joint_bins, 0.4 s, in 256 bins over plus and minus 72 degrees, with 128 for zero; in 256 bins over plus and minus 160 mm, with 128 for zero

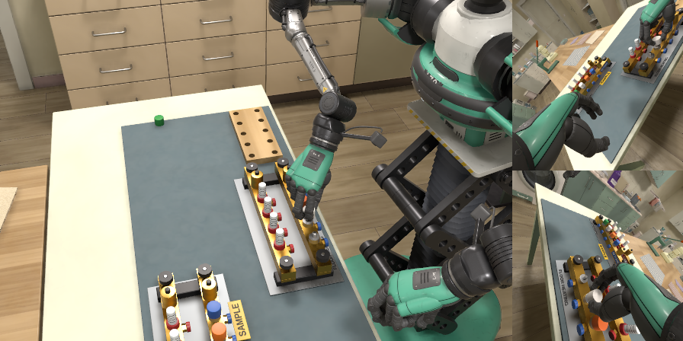R joints 100 23 -109 115 46 -55 71, 423 76 98, 5 -1 -100, 79 62 3, 18, tips 15 31 124, 24 63 125, 6 65 126, -10 43 56, -22 42 51. L joints 100 102 -97 111 105 -54 -28, 417 419 169, 0 -1 -100, -85 53 0, 42, tips 15 -18 124, 24 -75 126, 6 -75 125, -9 -40 66, -21 -39 60. Torso joints 264. Base. Camera 821 857 945, -26 -72 -65, -94 34 0

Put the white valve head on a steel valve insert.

127 128 127 128 126 128 128 9 128 128 128 128 128 128 128 128 127 128 128 128 128 128 128 128 128 128 128 128 128 128 110 128 128 128 128 128 128 128 128 128 128 128 128 128 128 128 128 128 128 128
